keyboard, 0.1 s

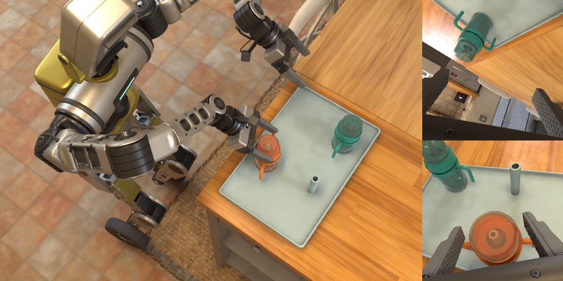R 102 1197 563, 73 66 -15, -20 0 -98, 78. L 192 1099 740, 69 67 -27, 18 20 96, 110. Base. Camera 1334, -4 90 43, 100 5 0

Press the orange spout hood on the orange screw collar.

R> z14
